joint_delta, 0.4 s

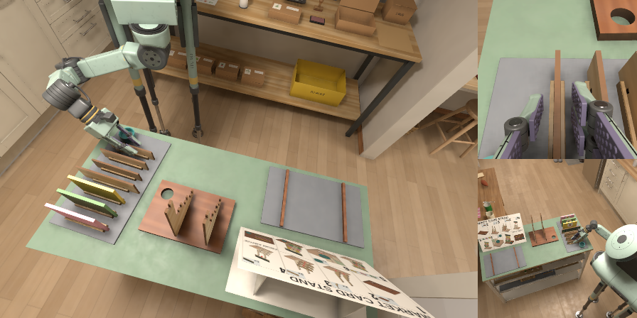R joints 99 70 -71 128 -69 83 -35, 582 -94 63, 29 60 -74, 90 -43 0, 28. Torso joints 618. Base. Camera 1077 134 762, -49 17 -85, 16 98 10

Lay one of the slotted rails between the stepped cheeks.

R502497495500496499498472 B500500500
